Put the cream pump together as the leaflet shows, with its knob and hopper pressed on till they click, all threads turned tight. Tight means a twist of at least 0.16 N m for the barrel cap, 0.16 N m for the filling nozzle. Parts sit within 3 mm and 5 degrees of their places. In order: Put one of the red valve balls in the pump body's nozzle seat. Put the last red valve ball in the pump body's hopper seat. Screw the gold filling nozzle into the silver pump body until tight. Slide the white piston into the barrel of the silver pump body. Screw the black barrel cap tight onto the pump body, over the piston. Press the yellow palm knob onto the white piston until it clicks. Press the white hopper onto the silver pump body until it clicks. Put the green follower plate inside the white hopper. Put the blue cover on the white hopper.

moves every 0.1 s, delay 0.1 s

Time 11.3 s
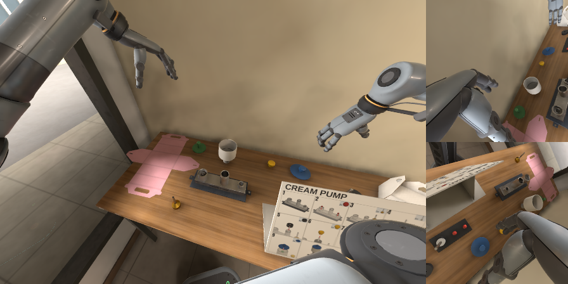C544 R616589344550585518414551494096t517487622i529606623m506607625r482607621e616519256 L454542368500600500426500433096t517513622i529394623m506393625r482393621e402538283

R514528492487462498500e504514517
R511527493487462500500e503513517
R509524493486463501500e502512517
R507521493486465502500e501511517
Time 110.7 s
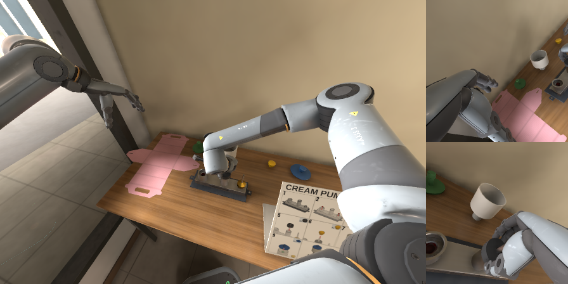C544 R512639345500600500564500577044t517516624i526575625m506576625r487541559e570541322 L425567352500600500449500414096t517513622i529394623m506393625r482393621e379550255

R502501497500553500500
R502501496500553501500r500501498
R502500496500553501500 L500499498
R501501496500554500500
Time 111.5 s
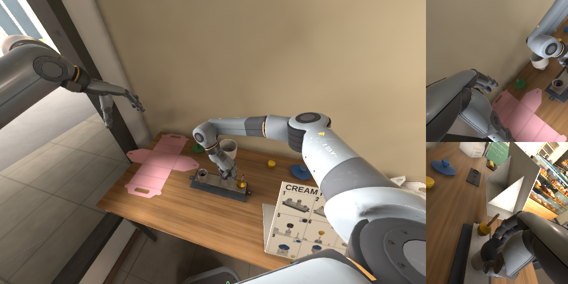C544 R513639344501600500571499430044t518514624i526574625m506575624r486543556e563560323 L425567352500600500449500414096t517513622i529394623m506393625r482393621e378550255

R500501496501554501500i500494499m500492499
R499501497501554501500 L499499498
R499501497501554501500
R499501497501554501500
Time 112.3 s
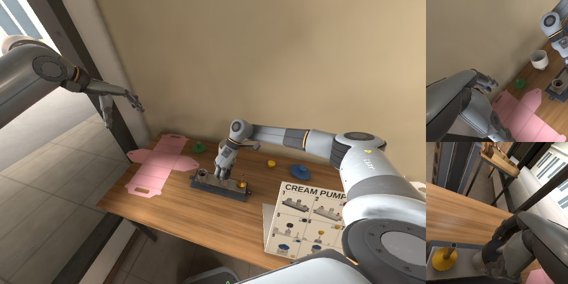C544 R512639343500600499425500434044t515514623i526573625m506575625r486543556e592565310 L424567352500600500449500414096t517513622i529394623m506393625r482393621e378550255

R500501500501531501500
R500501500501514500500
Rt504520497m500490497
R501501500 L500500500
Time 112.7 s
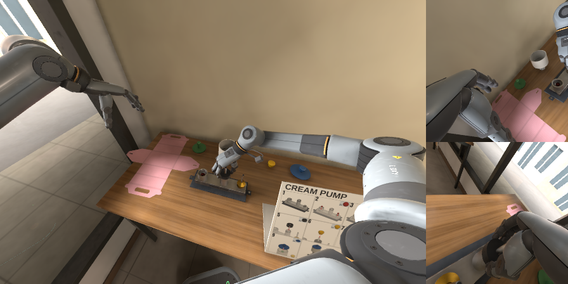C544 R512639344500600499403500475043t515515623i526574625m506576625r486543556e600563304 L424566352500600500449500414096t517513622i529394623m506393625r482393621e378550255

R501501500501500500500
hold
hold
Rt502510499i500496499m500495499
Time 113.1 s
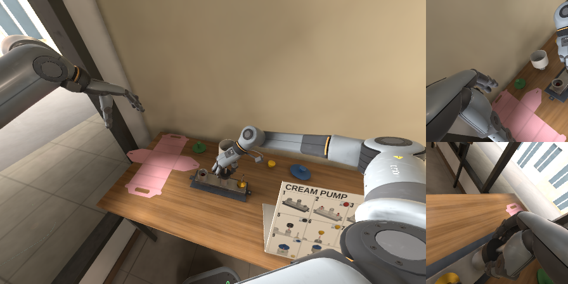C544 R512639344500600499403500476043t516515624i526574625m506576624r486543556e601563304 L425566352500600500449500414096t517513622i529394623m506393625r482393621e378550255

Rt500499500i500499500m500499500
Rt500499500i500501500m500501500
Rt500499500i500502500m500501500
Rt500499500i500502500m500502500
Rt500497500i500503500m500503500
Rt500496500i500503500m500504500
Rt500498500
R500500500500491500500t501500500i500503500m500501500r500499503
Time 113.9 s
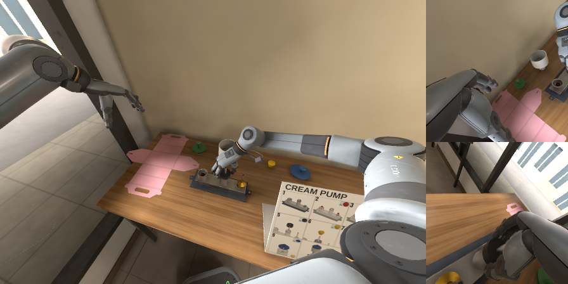C544 R512639344500600500403500475052t515511624i526578625m506581625r486543556e601563304 L425566352500600500449500414096t517513622i529394623m506393625r482393621e378550255

R500500500500476500500t501502500m500499500r500498506
R500499500500462500500r500497507
R500499500500452500500r500498506
R499500500500447499500r500499504
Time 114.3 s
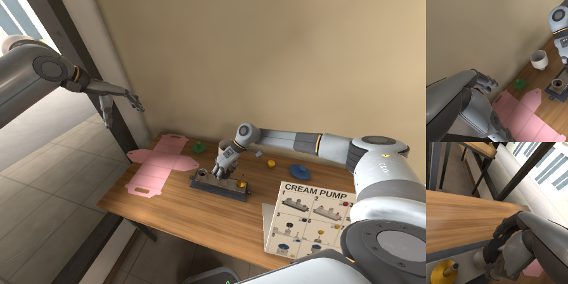C544 R513639344500600500416500445053t516511624i527581625m506581625r487541562e595565308 L425566352500600500449500414096t517513622i529394623m506393625r482393621e378550255

R499500500500446499500r500500503
R500499500499446499500
R500499500499446499500t500502500
R499499501500446499500t500502500
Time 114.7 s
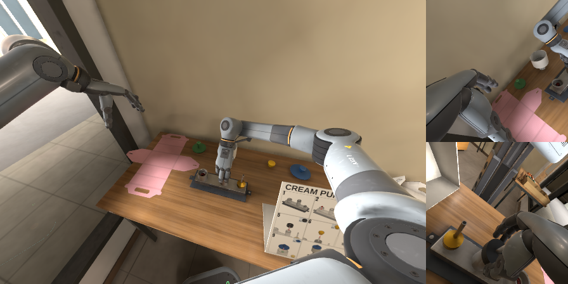C544 R513639344499600500482500402054t517511624i527581625m506581625r487540566e578566318 L425567352500600500449500414096t517513622i529394623m506393625r482393621e378550255

R498499500500446499500
R498499500500445499500t499503500e474484509
R499499500501445499500
R500499500501446499500t499503500
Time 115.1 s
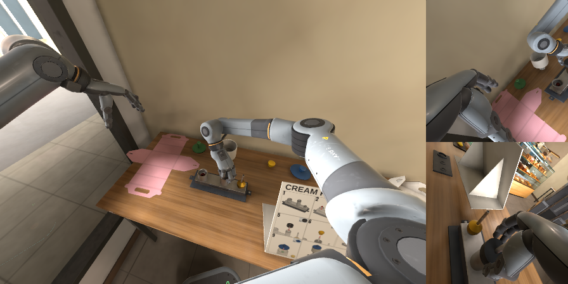C544 R513639344500600499552500414054t517511624i527581625m506581625r487540567e564562323 L425567352500600500449500414096t517513622i529394623m506393625r482393621e378550255

R500500500500446499500
R500500501500446499500
R500500501500446500500t500502499
R499500500500446500500
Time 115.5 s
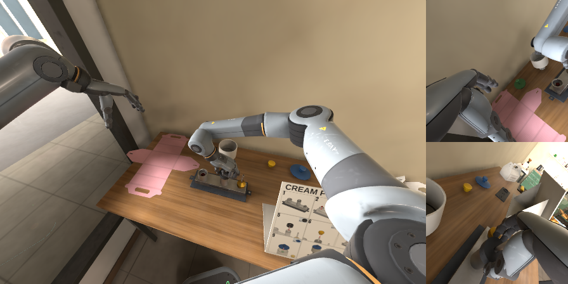C544 R513639345500600500598500481052t517513624i527581625m506581625r487540567e562554324 L425567352500600500449500414096t517513622i529394623m506393625r482393621e379550255

R499499500500446499500
R499499500500447499500t500500501
R499500500500447500500t500499501
R499500500500446500500
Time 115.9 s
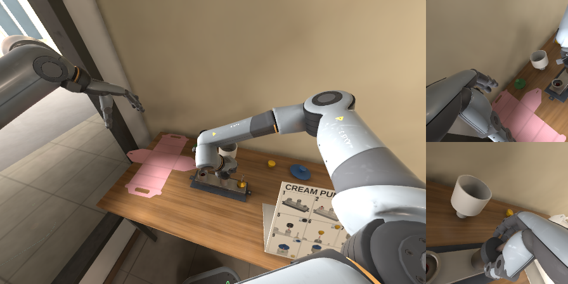C544 R513639345500600500574500567051t517514623i527581625m506581625r487540567e568544323 L425567352500600500449500414096t517513622i529394623m506393625r482393621e379550255

R499499499500446500500t500499500e531477485
R500499499500450500500
R500500499500457500500
R500500500500470500500
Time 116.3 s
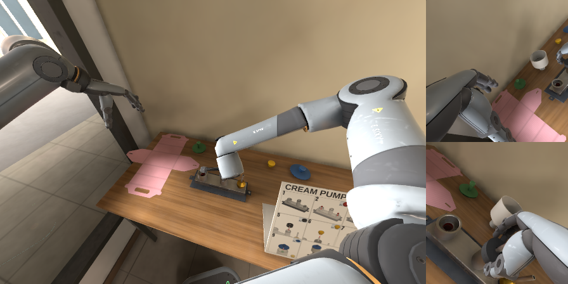C544 R512639344500600500511500599052t517513624i527581625m506581625r487540567e581535317 L425567352500600500449500414096t517513622i529394623m506393625r482393621e378550255

R500500501500487500500
hold
hold
hold
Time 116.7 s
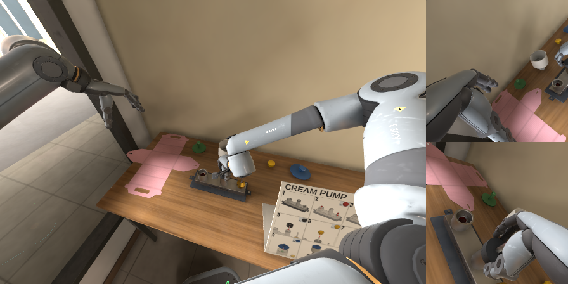C544 R512639344500600500475500597052t517512624i527581625m506581625r487540567e586532314 L424567352500600500449500414096t517513622i529394623m506393625r482393621e378550255

Rt500505500i500495500m500495500
Rt500510500
Rt500505500i500495500m500495500
Rt500499500i500495500m500500499
